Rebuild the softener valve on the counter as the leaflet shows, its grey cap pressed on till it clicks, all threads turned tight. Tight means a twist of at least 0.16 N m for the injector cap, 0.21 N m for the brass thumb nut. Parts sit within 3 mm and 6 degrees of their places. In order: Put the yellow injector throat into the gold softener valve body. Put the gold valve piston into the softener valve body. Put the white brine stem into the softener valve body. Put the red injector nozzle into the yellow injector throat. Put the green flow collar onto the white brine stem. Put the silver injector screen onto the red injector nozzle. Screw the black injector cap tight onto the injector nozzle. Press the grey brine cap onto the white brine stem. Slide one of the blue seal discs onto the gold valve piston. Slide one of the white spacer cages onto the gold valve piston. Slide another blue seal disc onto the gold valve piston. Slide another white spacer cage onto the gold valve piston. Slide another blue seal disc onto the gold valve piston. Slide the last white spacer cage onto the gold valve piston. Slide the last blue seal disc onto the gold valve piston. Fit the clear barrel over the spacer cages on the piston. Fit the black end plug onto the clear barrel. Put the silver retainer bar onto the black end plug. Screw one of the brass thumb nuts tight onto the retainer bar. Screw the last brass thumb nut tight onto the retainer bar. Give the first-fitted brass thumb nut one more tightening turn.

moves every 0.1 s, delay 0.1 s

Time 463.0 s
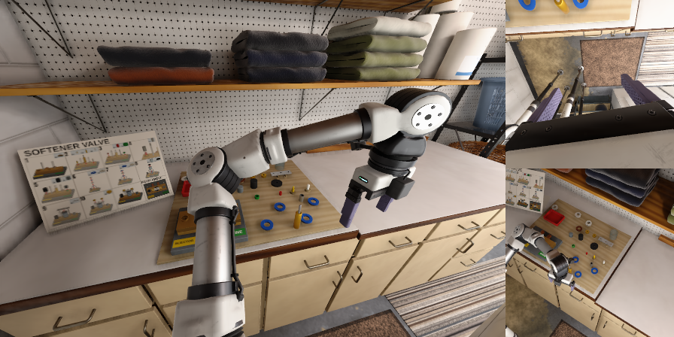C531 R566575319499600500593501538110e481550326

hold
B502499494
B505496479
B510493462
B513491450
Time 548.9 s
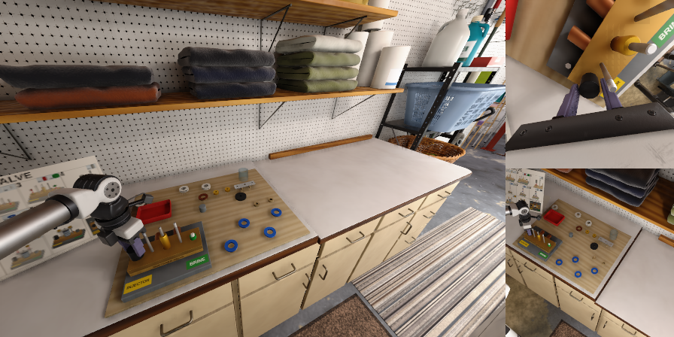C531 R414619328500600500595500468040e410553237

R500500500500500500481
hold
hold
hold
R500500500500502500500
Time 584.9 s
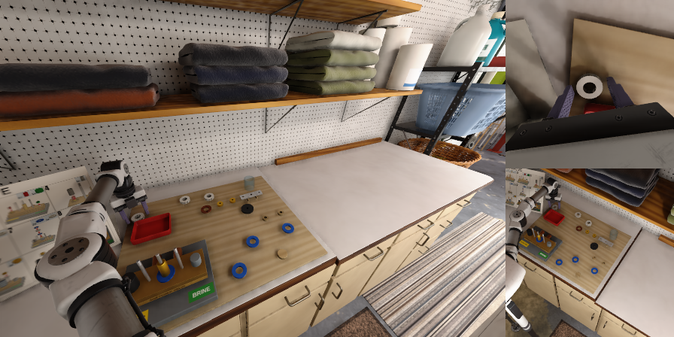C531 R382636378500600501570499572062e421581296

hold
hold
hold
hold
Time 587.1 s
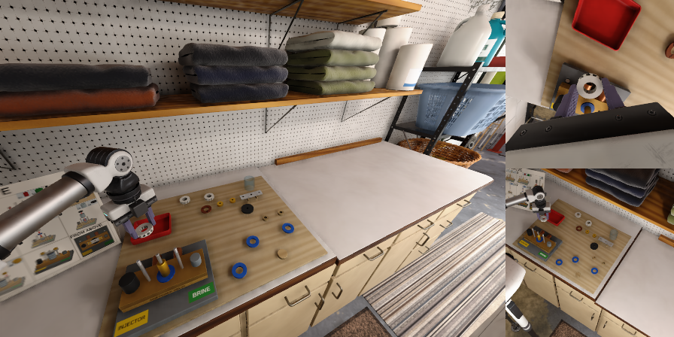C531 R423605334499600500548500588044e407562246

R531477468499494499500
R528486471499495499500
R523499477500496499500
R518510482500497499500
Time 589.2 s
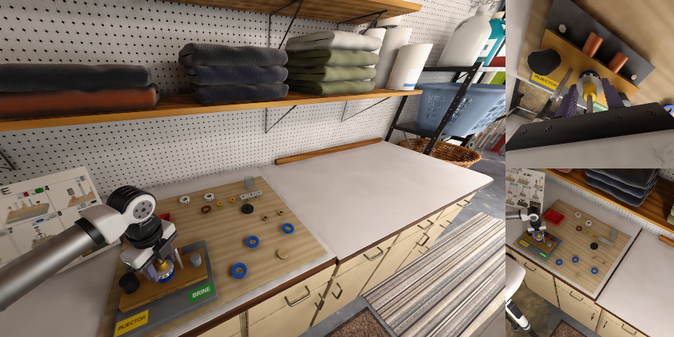C531 R441621314500600499537501593044e407566231

R500507500
hold
R500500500
hold
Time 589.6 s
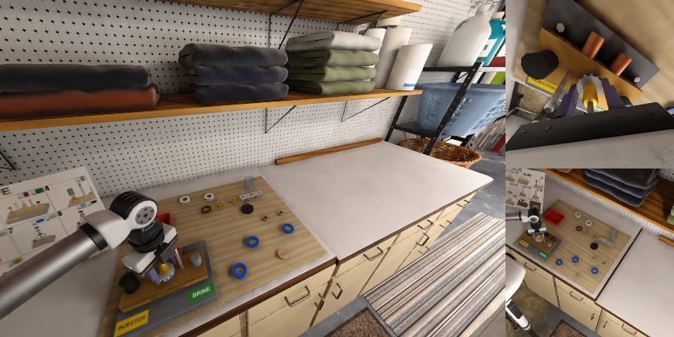C531 R441623314500600499537501593044e407567230

R500500500500500500510
hold
hold
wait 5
R500493500
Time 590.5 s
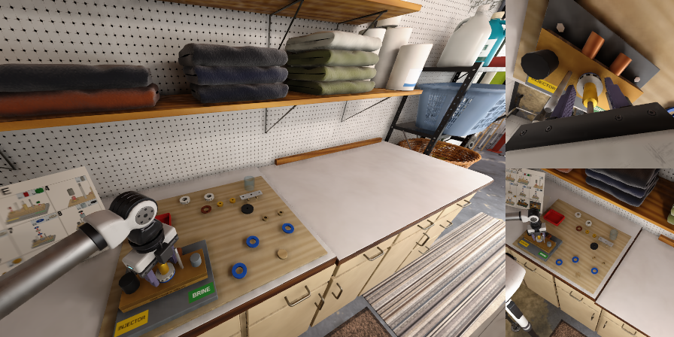C531 R441623314500600499537501593054e407567230

R500484500
R500472500
R499462500
R500456500
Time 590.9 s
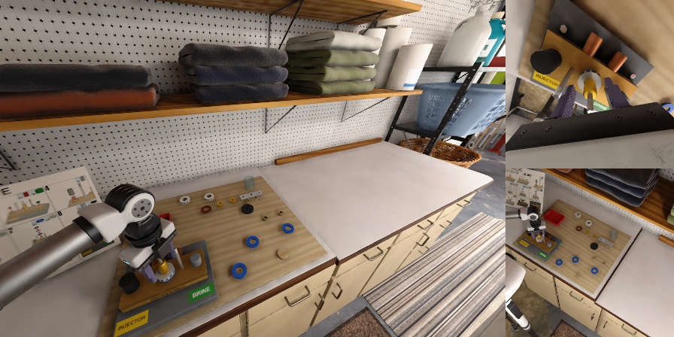C531 R441616314500600499538501593054e408564230

R502456500499500500514
R512467502
R522481504500500500500
R526494504
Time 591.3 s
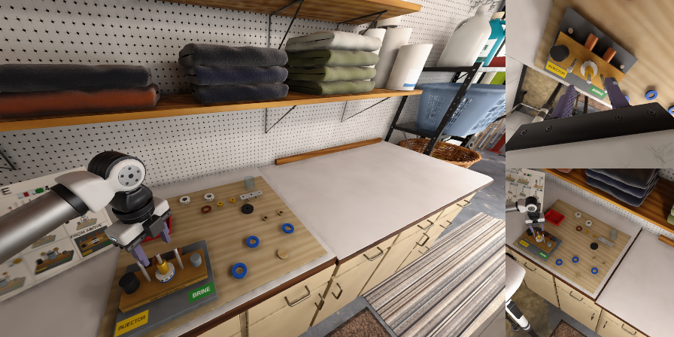C531 R443599314500600499537501593057e410556232

R526504504
R529516504
R535526505
R540532506
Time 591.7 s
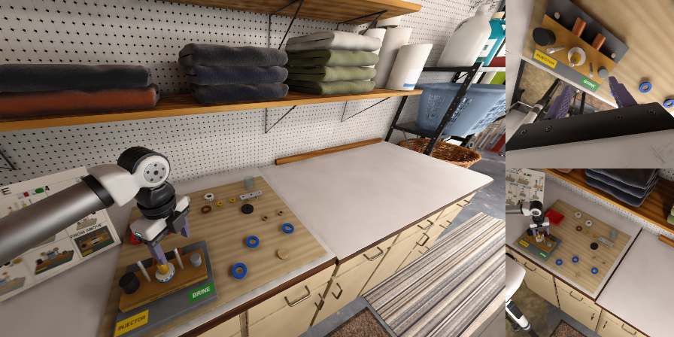C531 R455600316500600499537501593068e410553239

R545535507e496514541
R547537507e498516547
R546538507
R543534506
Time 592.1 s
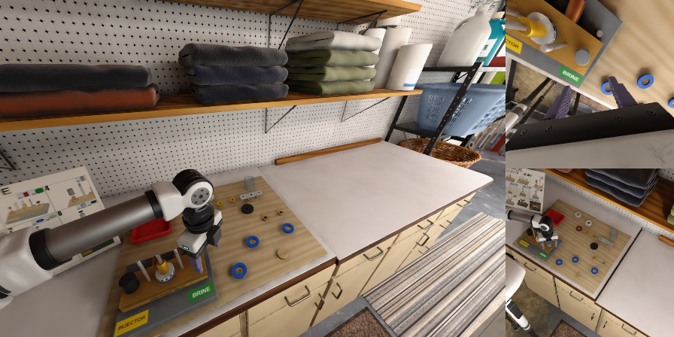C531 R476617319499600498537502593068e410557261

R538530505
R527521504
R516513502
R507506501
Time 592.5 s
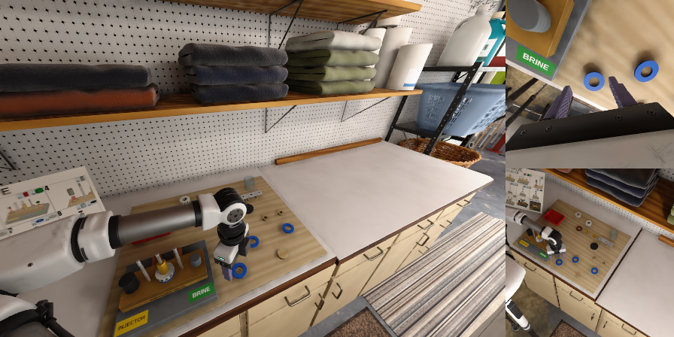C531 R490629321499600499537502593068e414558275

hold
hold
hold
hold
R501506500
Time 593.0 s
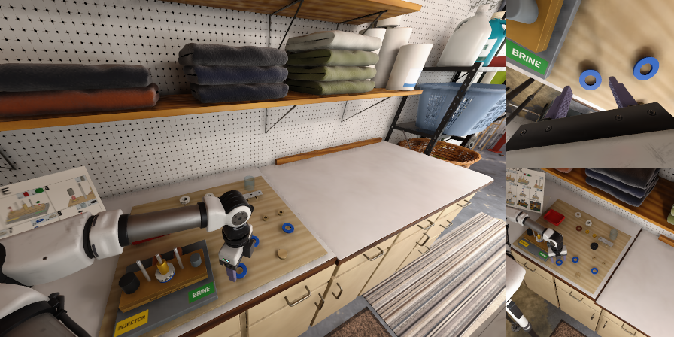C531 R491630321500600499537501593068e414558275

R501512501
R500515501
R500514501
R500509500
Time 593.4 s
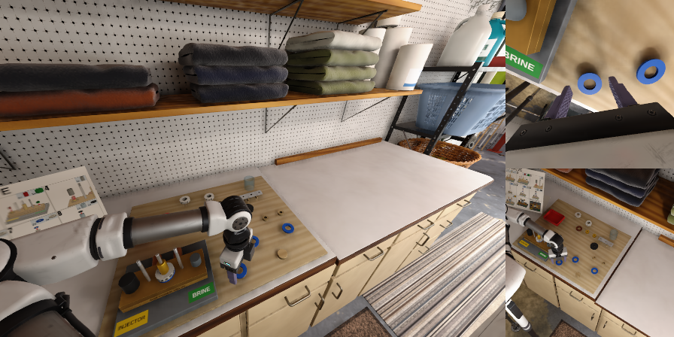C531 R491635321500600499537501593068e414560277

hold
hold
hold
R500500500500500500462
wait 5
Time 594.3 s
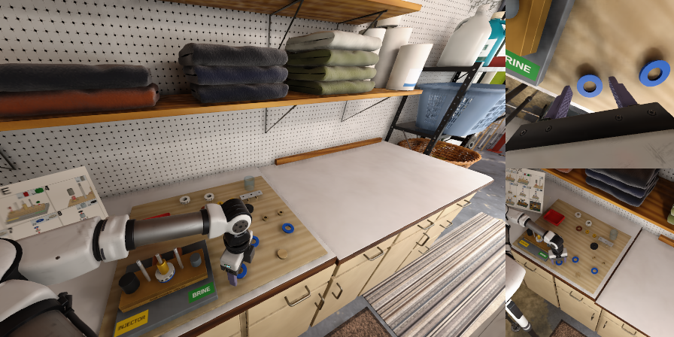C531 R491636321500600499537501593068e414561277

hold
hold
hold
hold
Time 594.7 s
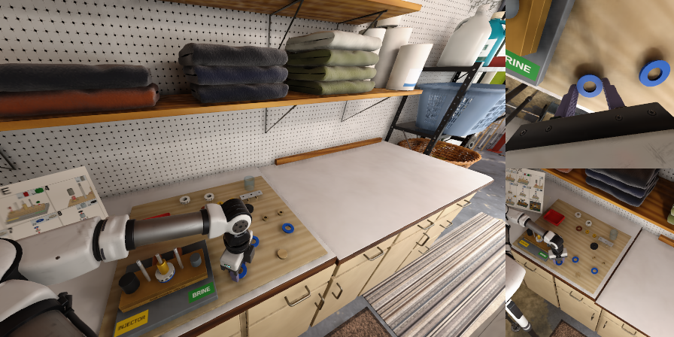C531 R491636321500600499537501593045e414561277

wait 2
R500493500
R499484500
R491473498
R482465497
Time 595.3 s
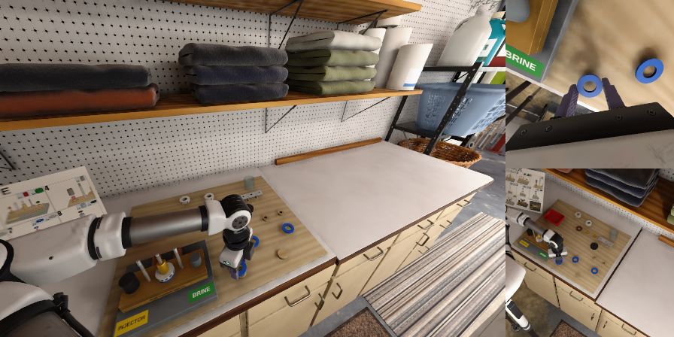C531 R491631321500600499537501593045e414560276

R471459496
R463457495
R458457494
R457459493
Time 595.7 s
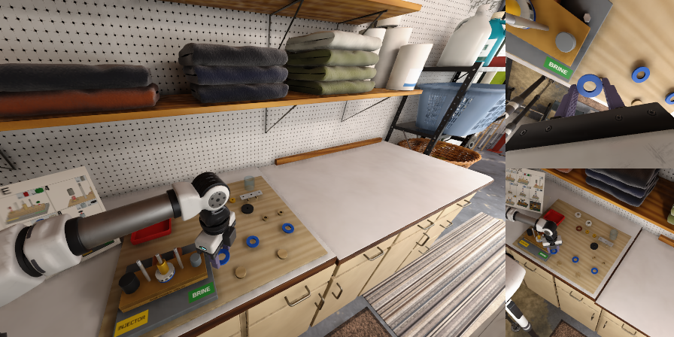C531 R478614319500600499537501593045e411555261

R454462493
R451467493
R448478492
R448491492
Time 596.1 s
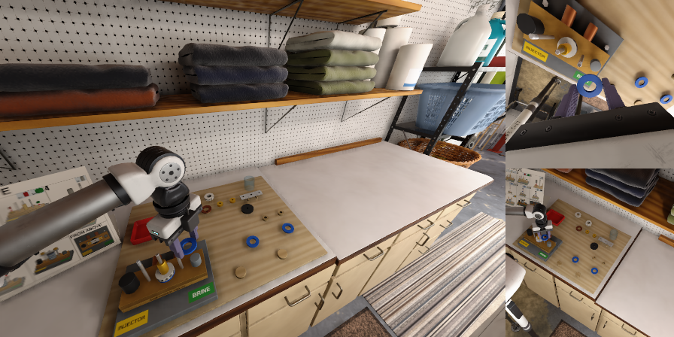C531 R458598317500600499538501593045e409556244

R458504494
R471514496e501504482
R485522498e503496485
R495525499e501499491
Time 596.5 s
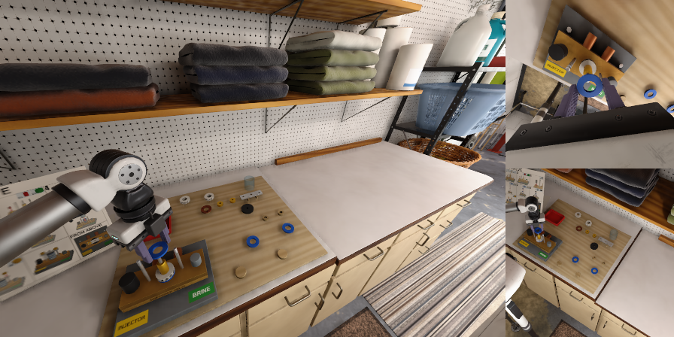C531 R442601314500600499537501593045e408560233

R499523500
R500518500
R500509500
hold
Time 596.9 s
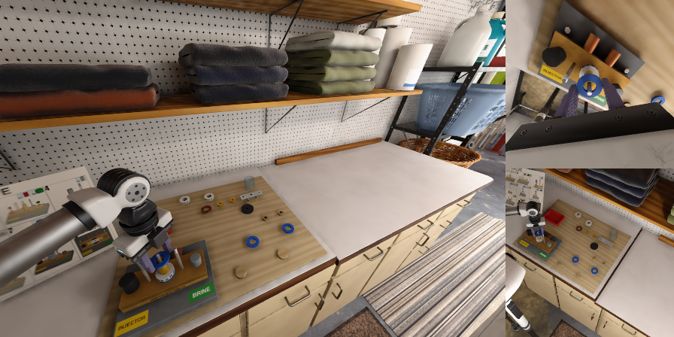C531 R442610314500600499538501593045e408562231

R500500500
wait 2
R500506500
R500513500
R500518500
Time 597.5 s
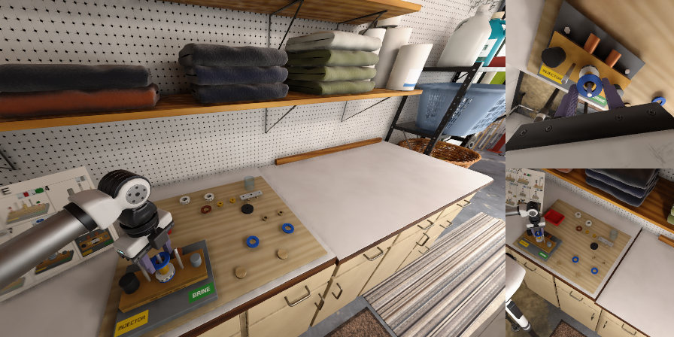C531 R441612314500600499537501593045e408563231

R500521500
R500519499
R500515500
R500508500
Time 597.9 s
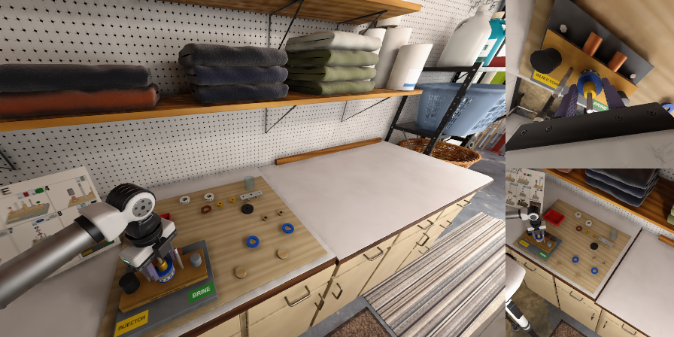C531 R441619314500600499537501593045e407566231

hold
hold
R500500500500500500510
R500500500500500500509
hold
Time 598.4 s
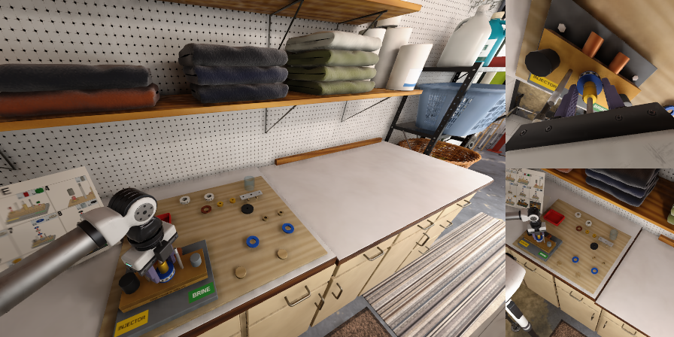C531 R441621314500600499537501593045e407567231

hold
hold
hold
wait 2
R500494500
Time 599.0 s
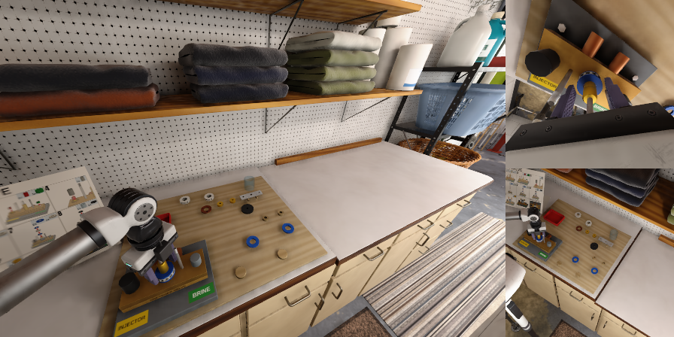C531 R441621314500600499537501593054e407567231

R500487500
R500476500
R500467500
R500463500
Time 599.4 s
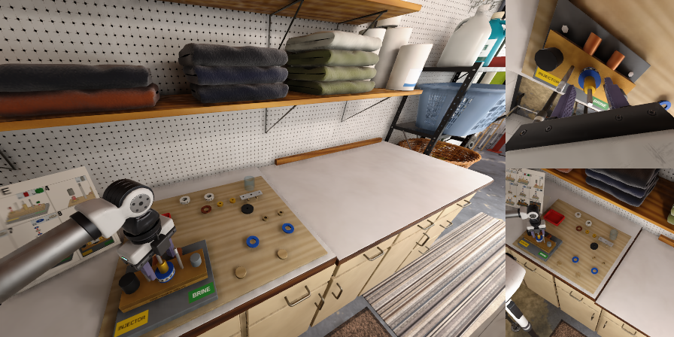C531 R441613314500600499537501593054e407565231

R500464500
R500472501
R500483500
R500492500
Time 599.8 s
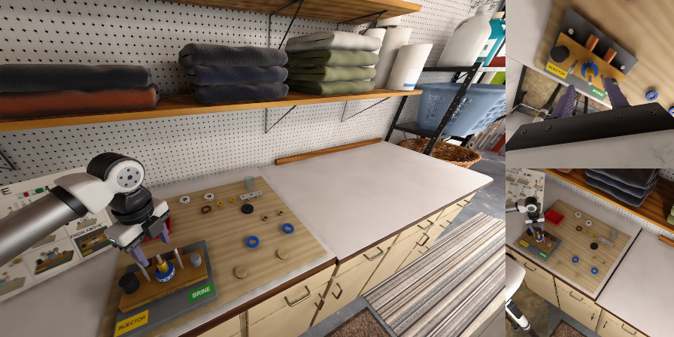C531 R441600314500600499537501593054e409558231

hold
hold
hold
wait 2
B509498500
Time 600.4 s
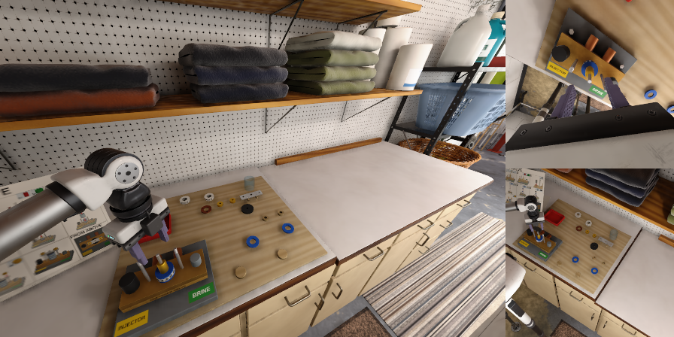C531 R442599314500600499537501593054e409557231

B524496500
B536494500
B536494500
B525496500
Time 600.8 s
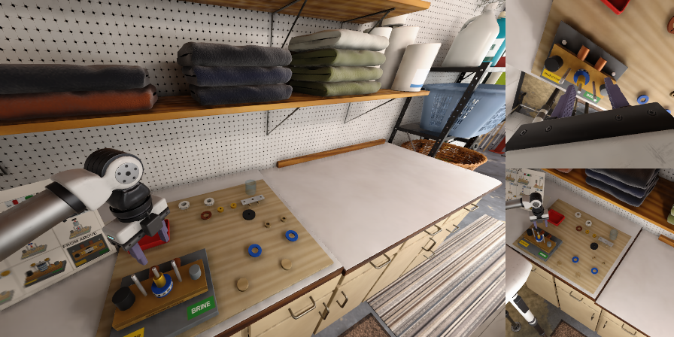C531 R442599314500600499537501593054e410557229

hold
hold
hold
hold
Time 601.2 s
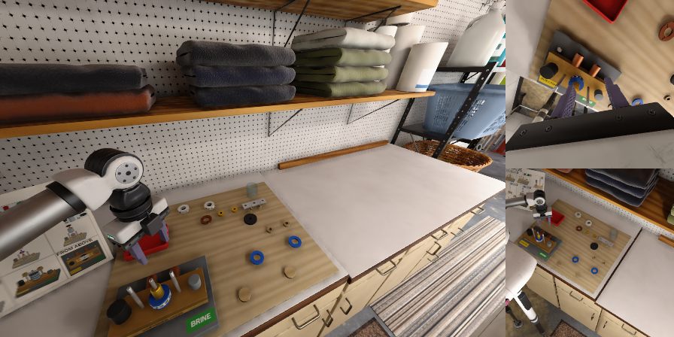C531 R441599314500600499537501593054e409558232

hold
hold
hold
R500493500
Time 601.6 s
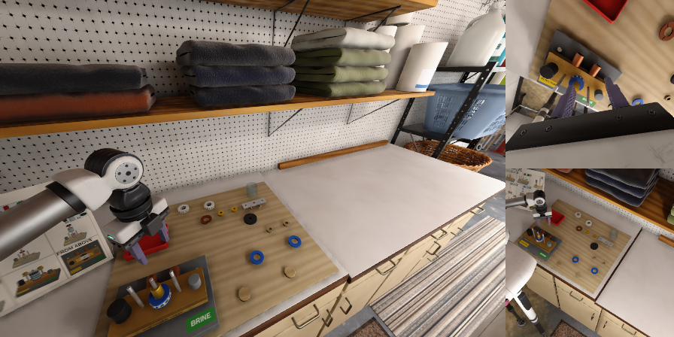C531 R442599314500600499537501593054e409557232

R500487502500500500514
R498491507
R497501514
R495519523
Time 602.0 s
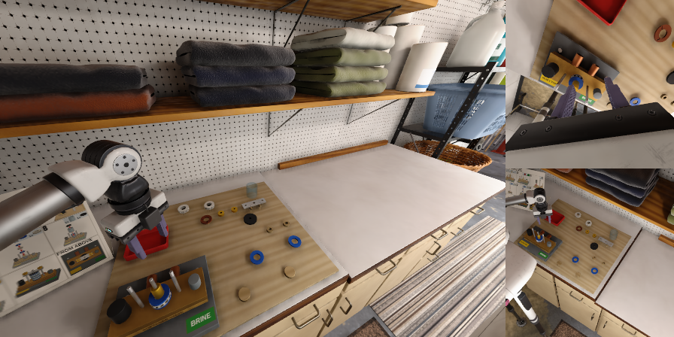C531 R441595316500600499537501593054e410556233

R493533532
R491536543
R489533551
R488528557
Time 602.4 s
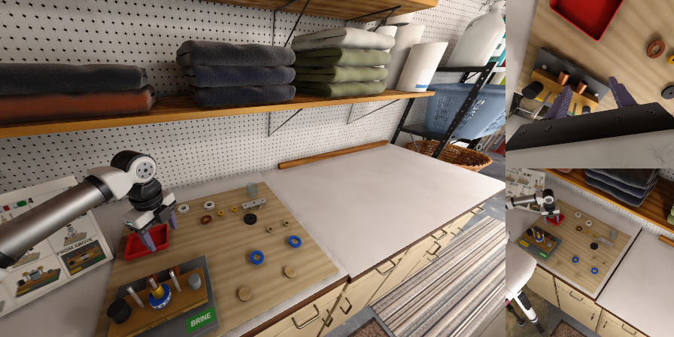C531 R438608332500600498537501593068e408560245

R487523559
R487520560
R487519561
R487520561
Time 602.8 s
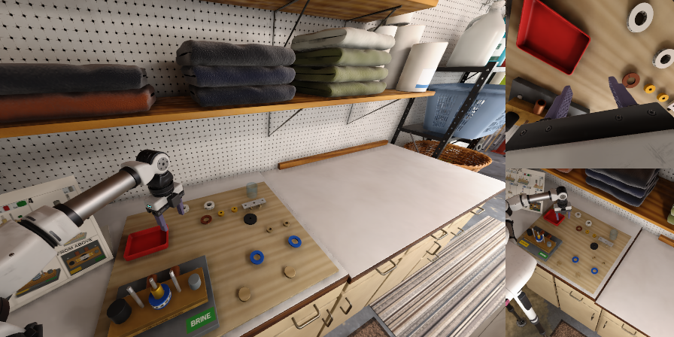C531 R432618357501600498537501593068e409566267

R487521560
R488521556
R489520549
R492516535
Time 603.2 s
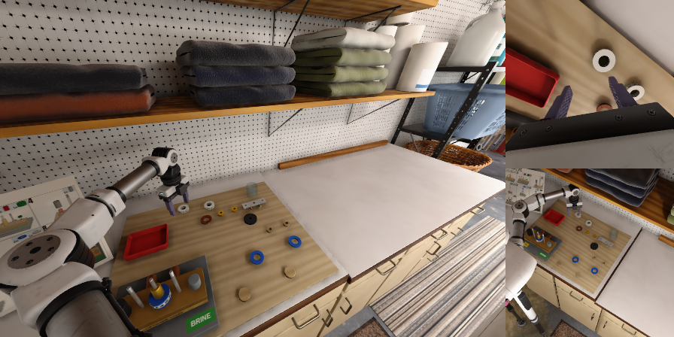C531 R427626382501600499537501593068e418572290

R495511522
R497505511
hold
R499500500501500501500
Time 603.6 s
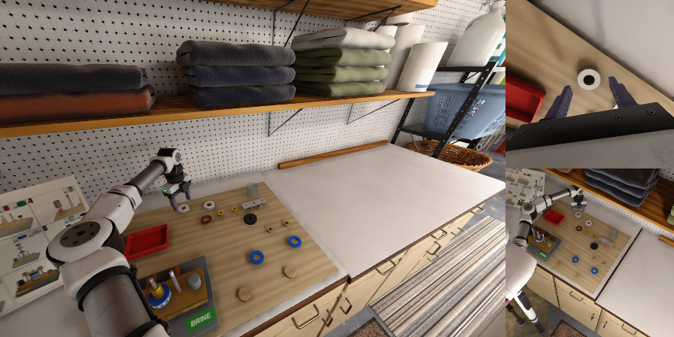C531 R425630390501600499537500593068e424575300

hold
hold
hold
R500506500
